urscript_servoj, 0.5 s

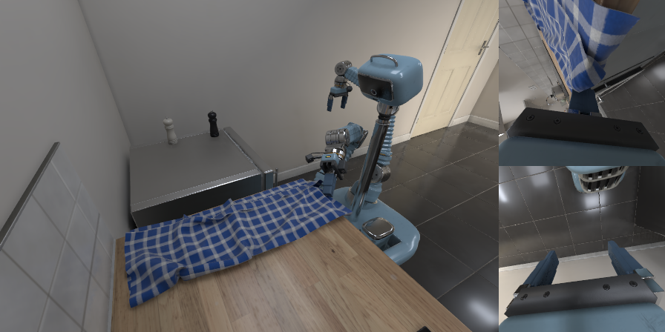R joints -12 12 16 63 -23 114 21, 425 -204 930, 0 0 -100, 0 100 0, 94. L joints 104 -74 -20 129 -33 43 89, -160 357 921, -62 65 -43, -3 -57 -82, 2. Torso joints 238. Camera -575 806 1405, 77 -33 -55, -41 -91 -4
servoj([-0.2049, 0.2031, 0.2872, 1.1079, -0.3977, 1.9812, 0.3587]) # right
rq_move(0) # right
servoj([1.8112, -1.2874, -0.3516, 2.2537, -0.5836, 0.7454, 1.5483]) # left
rq_move(249) # left
set_torso([0.238])

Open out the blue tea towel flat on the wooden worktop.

servoj([1.8096, -1.2804, -0.3494, 2.2460, -0.5819, 0.7440, 1.5492]) # left
rq_move(241) # left
